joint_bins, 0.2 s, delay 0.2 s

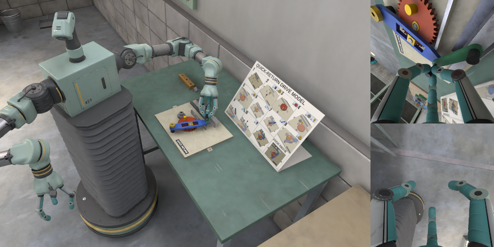R joints 83 75 -73 129 -143 117 -40, 421 -393 135, 30 -15 -94, -60 -79 -7, 75, tips 0 -46 147, 39 23 146, -39 22 146. L joints 13 78 -11 107 -101 80 114, 435 397 73, 31 -48 -82, -42 70 -57, 8, tips 0 7 145, 11 -5 146, -14 -8 146. Torso joints 368. Base. Camera 1114 -440 1057, -51 51 -70, 71 70 -1

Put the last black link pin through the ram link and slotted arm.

128 128 128 128 128 128 128 135 128 128 128 128 128 128 128 128 128 129 128 127 128 127 128 128 0 128 128 128 128 128 128 128 128 128 128 128 128 128
